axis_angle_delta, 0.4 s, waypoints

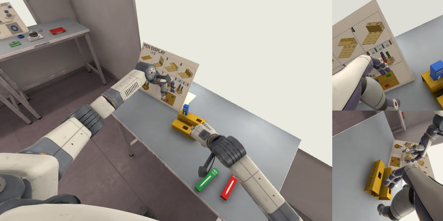R 499 -27 977, 47 -15 -87, 46 88 9, 43, tips 15 18 124, 23 76 125, 6 76 125, -10 40 66, -21 39 60. L 716 186 992, -6 -18 -98, -95 31 0, 64, tips 15 -7 124, 23 -86 125, 6 -86 125, -10 -40 66, -21 -40 59. Camera 125 23 1557, 63 19 -75, 29 -96 0

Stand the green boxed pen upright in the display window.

right position: -7.3 -6.2 -3.9; rotation: 0.39 0.91 -0.12 30.2; thumb: 0.0 -0.1 0.0; index: 0.0 0.0 0.0; ring: 0.0 0.0 -0.1; little: 0.0 0.0 0.0
left position: 0.0 0.0 0.0; gripper: 6.5; thumb: 0.0 0.0 0.0; index: 0.0 0.0 0.0; middle: 0.0 0.0 0.0; ring: 0.0 0.0 0.0; little: 0.0 0.0 0.0
